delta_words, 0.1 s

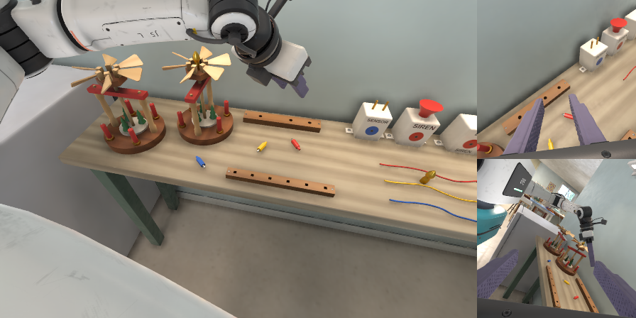R 360 202 41, -87 7 48, 41 -43 81, 128. L 124 261 450, 51 70 50, 70 0 -71, 43. Base. Head 24 49. Camera 466, 0 75 66, 100 0 0

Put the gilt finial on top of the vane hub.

R right 0 tipaway 0 L right 50 down 20 near 8 tipaway 0 B500500500
